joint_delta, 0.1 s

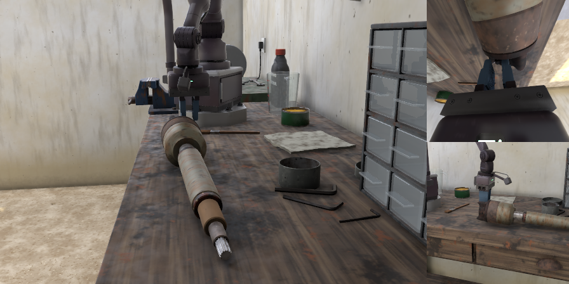R joints 57 48 -19 96 18 43 -28, 134 -406 981, -5 6 -100, -83 -56 1, 17. Camera 626 -1290 1169, -42 87 -25, 90 43 -2

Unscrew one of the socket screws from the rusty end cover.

R452508465504472487541483
